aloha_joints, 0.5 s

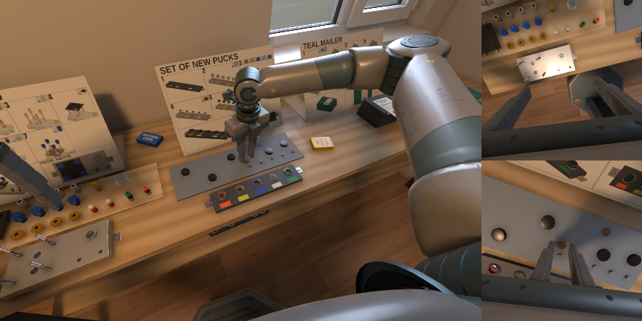R joints 93 38 -103 109 -92 78 -126, 570 -179 794, 0 0 -100, 29 -96 0, 28. L joints 110 63 -81 136 116 -102 76, 388 296 1015, 0 0 -100, 0 -100 0, 128. Torso joints 597. Camera 129 -22 1318, 62 -19 -76, -29 -96 0
[1.915, 1.097, -1.407, 2.371, 2.024, -1.775, 1.335, 1.00, 1.624, 0.668, -1.802, 1.901, -1.599, 1.368, -2.206, 0.22, 0.597]

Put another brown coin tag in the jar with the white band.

[1.915, 1.097, -1.407, 2.371, 2.024, -1.775, 1.335, 1.00, 1.609, 0.667, -1.806, 1.899, -1.613, 1.356, -2.206, 0.22, 0.597]
